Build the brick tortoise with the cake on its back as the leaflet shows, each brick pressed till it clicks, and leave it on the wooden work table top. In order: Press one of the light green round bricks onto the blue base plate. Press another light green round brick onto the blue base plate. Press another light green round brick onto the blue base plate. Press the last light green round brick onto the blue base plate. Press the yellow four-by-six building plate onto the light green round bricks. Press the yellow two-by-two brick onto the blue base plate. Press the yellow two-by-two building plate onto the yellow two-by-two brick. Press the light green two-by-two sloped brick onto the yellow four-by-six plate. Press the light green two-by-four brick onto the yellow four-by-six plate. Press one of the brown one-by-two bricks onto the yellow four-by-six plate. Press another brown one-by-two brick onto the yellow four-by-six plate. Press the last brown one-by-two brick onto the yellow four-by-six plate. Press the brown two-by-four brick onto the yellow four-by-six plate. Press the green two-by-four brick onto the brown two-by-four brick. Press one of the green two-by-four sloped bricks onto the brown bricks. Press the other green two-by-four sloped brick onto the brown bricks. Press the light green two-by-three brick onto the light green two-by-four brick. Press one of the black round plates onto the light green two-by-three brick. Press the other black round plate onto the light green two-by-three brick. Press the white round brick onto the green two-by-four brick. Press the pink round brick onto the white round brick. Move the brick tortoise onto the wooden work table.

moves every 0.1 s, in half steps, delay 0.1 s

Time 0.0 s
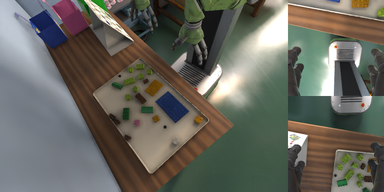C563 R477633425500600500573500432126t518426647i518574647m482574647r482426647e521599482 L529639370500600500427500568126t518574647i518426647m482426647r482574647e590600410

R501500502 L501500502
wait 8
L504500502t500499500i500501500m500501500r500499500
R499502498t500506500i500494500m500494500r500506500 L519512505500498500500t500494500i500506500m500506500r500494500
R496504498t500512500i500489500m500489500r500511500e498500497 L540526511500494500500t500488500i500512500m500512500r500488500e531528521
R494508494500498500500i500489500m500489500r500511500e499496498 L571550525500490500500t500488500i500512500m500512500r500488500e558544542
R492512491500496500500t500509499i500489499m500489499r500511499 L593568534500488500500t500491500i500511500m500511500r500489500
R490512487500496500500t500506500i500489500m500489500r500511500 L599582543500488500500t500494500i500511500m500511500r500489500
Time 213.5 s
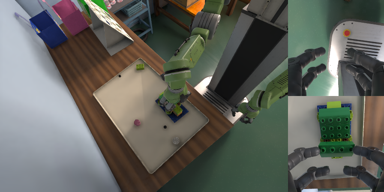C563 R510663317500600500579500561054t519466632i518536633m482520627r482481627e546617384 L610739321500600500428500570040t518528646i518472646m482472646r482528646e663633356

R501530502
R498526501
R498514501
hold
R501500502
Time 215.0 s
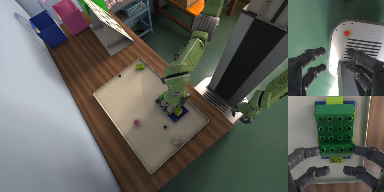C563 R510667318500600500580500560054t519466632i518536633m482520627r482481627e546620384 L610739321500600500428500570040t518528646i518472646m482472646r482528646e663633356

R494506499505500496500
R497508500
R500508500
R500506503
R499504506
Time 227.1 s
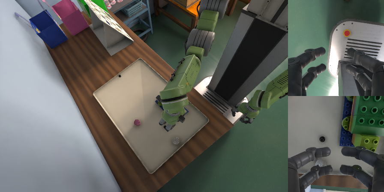C563 R503671295500600501571499571016t518484630i518516630m482515630r482485630e536622363 L610739321500600500428500570040t518528646i518472646m482472646r482528646e663633356

R477542480497494500500i500499500
R493528495
R502514503
hold
hold
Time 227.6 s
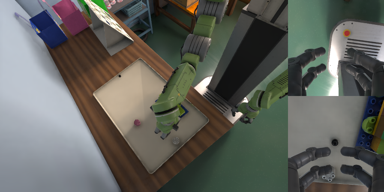C563 R500678293501600500569500573015t518484630i518516630m482515631r482485630e534623361 L610739321500600500428500570040t518528646i518472646m482472646r482528646e663633356

R500500500
R500504500
R500518500501498502500
R497534500
R500538500
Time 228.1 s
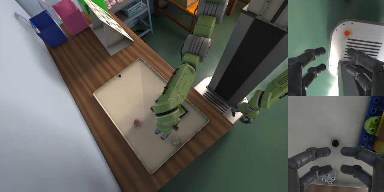C563 R500682292500600501568500573015t518484630i518515630m482515631r482485631e534624360 L610739321500600500428500569040t518528646i518472646m482472646r482528646e663633356

R501532502
R501520502
R500512503t500503500i500498500m500497500r500503500
Rt500505500i500495500m500495500r500505500
hold
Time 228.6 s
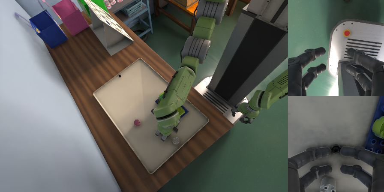C563 R499687292500600500568500573010t518487630i518514631m482512631r482488631e534626361 L610739321500600500428500570040t518528646i518472646m482472646r482528646e663633356

Rt500504500i500495500m500495500r500505500
Rt500498500i500500499m500495500r500505500
Rm500495500r500505500
Ri500500499m500495500r500505500
Rt500503499i500496499m500498499r500502499
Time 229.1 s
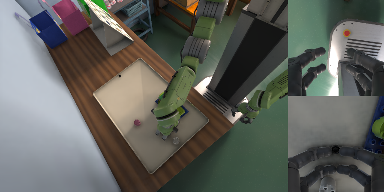C563 R499687292500600500568500573012t518486631i518513630m482507631r482493631e534626361 L610739321500600500428500570040t518528646i518472646m482472646r482528646e663633356

Rt500506498i500492497m500495496r500505496
Ri500493497
R501498502i500493497m500496497r500504497
R501492502
R500482500
R500468500
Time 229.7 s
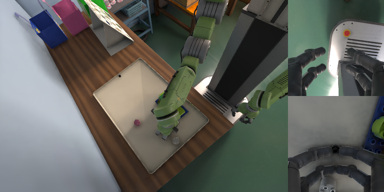C563 R500686292500600500568500573010t518487631i518513631m482506630r482494630e534625361 L610739321500600500428500570040t518528646i518472646m482472646r482528646e663633356

R501456502
R501442502
R502432503
R514430514500504500500
R532434531500510500500
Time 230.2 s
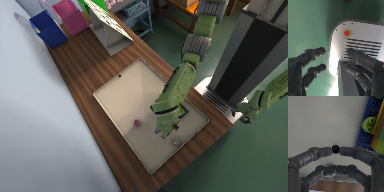C563 R500672292499600500568501573010t518487631i518513631m482506630r482494630e535621361 L610739321500600500428500569040t518528646i518472646m482472646r482528646e663633356

R555456550502518499500
R569482565502522499500
R561504561502518499500i500492496m500496498r500504498
R543512545502512499500t500505497i500491495m500495497r500505497
R521510524503508498500
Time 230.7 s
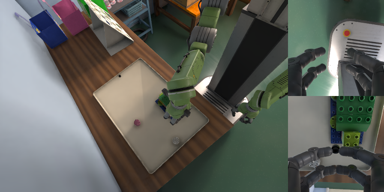C563 R513665305499600499578502562010t518487631i518513631m482506630r482494630e544624375 L610739321500600500428500569040t518528646i518472646m482472646r482528646e663633356

Rt500507496i500490494m500493496r500507496
hold
R500500500t500508495i500488493m500492495r500508495
R501500502
R503504500
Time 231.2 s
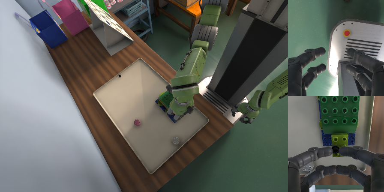C563 R515666307500600500580500560010t519487631i518513631m482506629r482494629e544624375 L610739321500600500428500570040t518528646i518472646m482472646r482528646e663633356

R502508499
R502508499
R500508500
R501506502
hold
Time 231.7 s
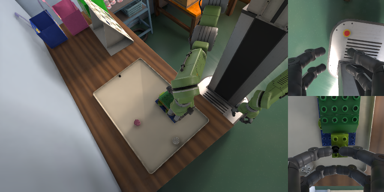C563 R515668307500600500580500560010t519487631i518513631m482506629r482494629e544626375 L610739321500600500428500570040t518528646i518472646m482472646r482528646e663633356

R500502503
hold
R498502501
R500504500
R498510501
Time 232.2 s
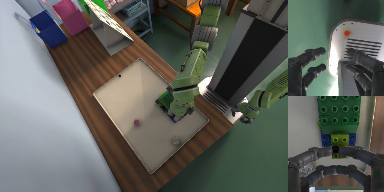C563 R515669307500600500580500560010t519487631i518513631m482506629r482494629e544626375 L610739321500600500428500569040t518528646i518472646m482472646r482528646e663633356

R500516503
R500514503
hold
hold
R500504503t500504499i500493498m500496498r500504498
R501498502t500500501i500499500m500499500r500501500
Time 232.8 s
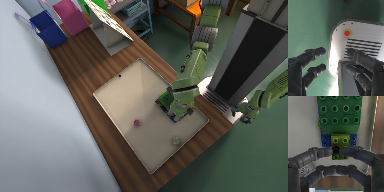C563 R515670307500600500580500560010t519487630i518513630m482506629r482494629e544626375 L610739321500600500428500570040t518528646i518472646m482472646r482528646e663633356

R501492502t500499500i500501500m500501500r500499500
R501488502t500498500i500502500m500502500r500498500
R500478503t500497499i500503499m500502499r500498499
R495472504t500497500i500504500m500507500r500493500
R477480506500498500500t500499500i500501500m500507501r500493501
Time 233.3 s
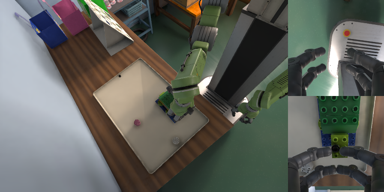C563 R515665307500600500580500560015t519484630i518515630m482509629r482491629e544624375 L610739321500600500428500570040t518528646i518472646m482472646r482528646e663633356

R449492513
R415500524500496500500
R387500538500494500500m500502500r500498500
R376500550500494500500m500501500
R378500559498494501500r500499500
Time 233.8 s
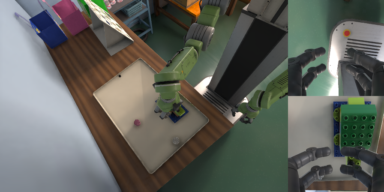C563 R492665314501600500577499563015t519484631i518516630m482515630r482485630e535621375 L610739321500600500428500570040t518528646i518472646m482472646r482528646e663633356

R384500566498494501500
R389498573500494503500
R393498580501494502500
R398498586501494502500e454482519
R403498593500494503500e456482525
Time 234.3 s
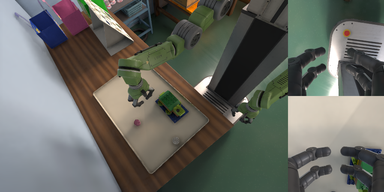C563 R465665331501600500574499567015t519484631i518516630m482515630r482485630e522618378 L610739321500600500428500570040t518528646i518472646m482472646r482528646e663633356

R409502598500494503500e458488528
R417520604501494502500e461498531
R422536608501494502500e463504534
R429546613500494503500
R436548612500496503500
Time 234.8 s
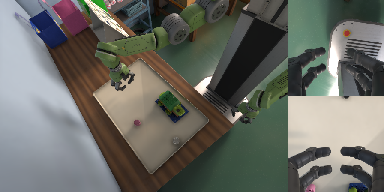C563 R442670358501600500570499571015t519484631i518516630m482515630r482485630e512617387 L610739321500600500428500569040t518528646i518472646m482472646r482528646e663633356

R454542593
R470530565501498502500
R488514533
R497504510
hold
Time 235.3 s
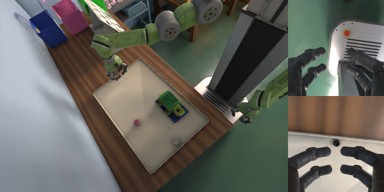C563 R433678376501600500569499573015t519484631i518516630m482515630r482485630e507618392 L609739321500600500428500569040t518528646i518472646m482472646r482528646e663633356

hold
hold
hold
R503496500
hold
hold
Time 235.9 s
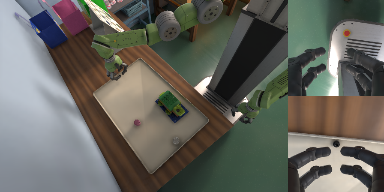C563 R433678376501600500569499573015t519484631i518516630m482515630r482485630e507618392 L609739321500600500428500570040t518528646i518472646m482472646r482528646e663633356

hold
R504518499500498503500
R507534499
R508538501
R504530499
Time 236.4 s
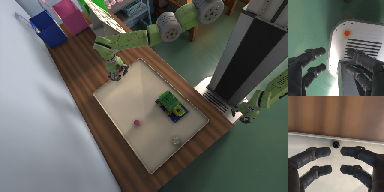C563 R433683375500600500568500573015t519484631i518516630m482515630r482485630e509621393 L609739321500600500428500570040t518528646i518472646m482472646r482528646e663633356

R503522500
R502512499t500503500i500497500m500498500r500502500
Rt500505500i500495500m500495500r500505500
R501500502t500505500
Rt500504500i500495500m500495500r500505500
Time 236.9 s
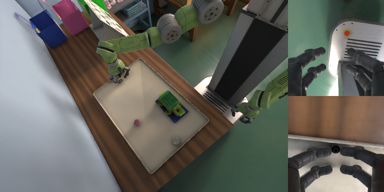C563 R434687375500600500568500573010t519487631i518513631m482513630r482487630e509622392 L609739321500600500428500570040t518528646i518472646m482472646r482528646e663633356

Rt500499499i500500499m500495500r500505500
Ri500500499m500495500r500505500
Rt500499499m500495500r500505500
Rt500502499i500497499m500499499r500501499
Rt500504498i500494497m500496497r500504497
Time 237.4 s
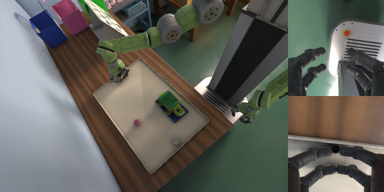C563 R434687375500600500568500573010t519487630i518513630m482507631r482493631e509622393 L609739321500600500428500570040t518528646i518472646m482472646r482528646e663633356

hold
R502498499t500505498i500493497
R502490499i500492497m500496498r500504498
R503482500t500506497i500491496m500495497r500505497
R503468500m500494497r500506497
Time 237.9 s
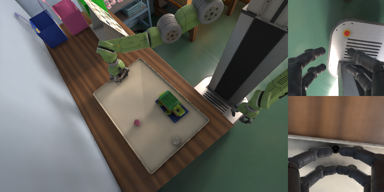C563 R434686375500600500568500573010t519487631i518513631m482506630r482494629e509622393 L609739321500600500428500570040t518528646i518472646m482472646r482528646e663633356

R503456498t500507496i500490494m500493496r500507496
R511440478500492500500
R526432456500482500500i500488493m500492495r500508495
R548428426502472499500
R565432402502462499500
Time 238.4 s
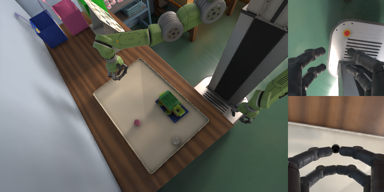C563 R437672369499600500562501579010t519487631i518513631m482506629r482494629e513617390 L609739321500600500428500569040t518528646i518472646m482472646r482528646e663633356

R579450394502456499500
R587472398500454497500
R594488403500454497500
R597496407499452498500
R604500415499452498500
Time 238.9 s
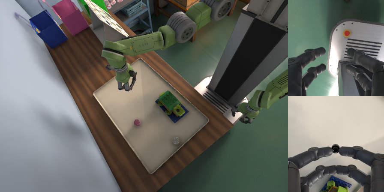C563 R461663341499600500522500598009t519487631i518513631m482506629r482494629e525615382 L610739321500600500428500570040t518528646i518472646m482472646r482528646e663633356

R608500424499452498500
R613498430500450497500
R618498437500450497500
R622500444500450497500
R625502455499448498500
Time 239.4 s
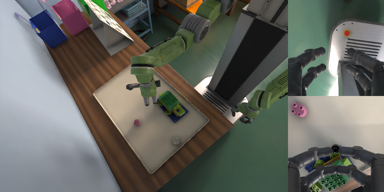C563 R491663323499600501478499598009t519487631i518513631m482506629r482494629e539616382 L610739321500600500428500570040t518528646i518472646m482472646r482528646e663633356

R628502465499446498500
R624500473500448497500
R602500483500458497500e531512514 Le499500498
R572504491499470496500
R539516497499484496500
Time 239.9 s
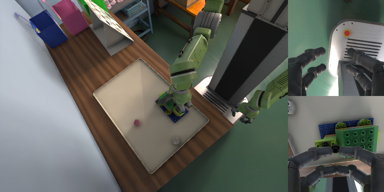C563 R517663317499600500443499582009t519487631i518513631m482506629r482494629e548618386 L610739321500600500428500570040t518528646i518472646m482472646r482528646e663633356

R513522500500494497500
R501516502
hold
R500500500
hold
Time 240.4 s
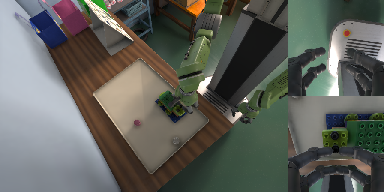C563 R521666317500600500439500579009t519487631i518513631m482506629r482494629e549620386 L610739321500600500428500570040t518528646i518472646m482472646r482528646e663633356

hold
R499502498
R495506497
R495508497
R497508500
R498506501
R497504500
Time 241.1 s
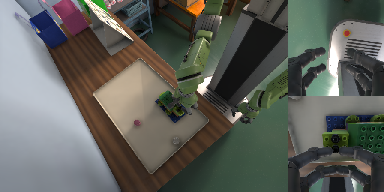C563 R520668316501600500439500579009t519487631i518513631m482506629r482494629e548621385 L610739321500600500428500570040t518528646i518472646m482472646r482528646e663633356

hold
R502500499
R503502500t500508495
R502504503
R500510503
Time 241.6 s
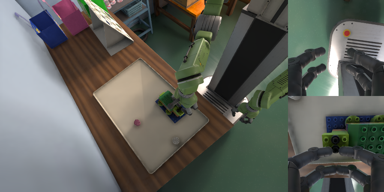C563 R520669316500600500439500579009t519487631i518513631m482506629r482494629e549621385 L610739321500600500428500570040t518528646i518472646m482472646r482528646e663633356

R500516503
R500514503500500500500
hold
hold
R500504503t500506497i500491496m500494497r500506497
